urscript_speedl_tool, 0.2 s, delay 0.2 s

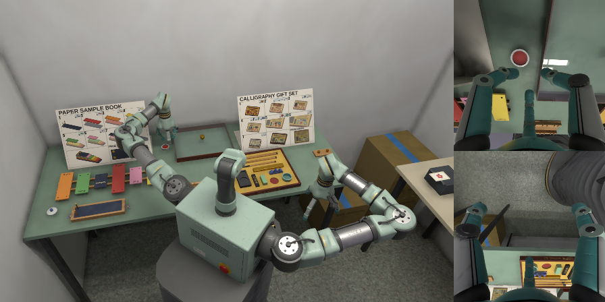R 386 1049 818, 0 100 0, -96 0 26, 142, tips 0 -82 147, 71 41 147, -71 41 147. L -293 1081 1277, 0 100 -1, 70 1 72, 43, tips 0 30 146, 25 -14 146, -26 -15 146. Base. Camera 1159, 1 67 74, 100 -1 0

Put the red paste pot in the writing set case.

speedl(in_tool([0.000, 0.000, 0.000, 0.00, 0.00, 0.00]), a=5) # right
rq_move(0) # right
set_thumb([0.000, 0.000, 0.000]) # right
set_index([0.000, 0.000, 0.000]) # right
set_middle([0.000, 0.000, 0.000]) # right
speedl(in_tool([0.003, -0.001, 0.064, 0.00, -0.01, 0.03]), a=5) # left
rq_move(168) # left
set_thumb([0.000, 0.000, 0.000]) # left
set_index([0.000, 0.000, 0.000]) # left
set_middle([0.000, 0.000, 0.000]) # left
set_base([0.000, 0.000, 0.00])
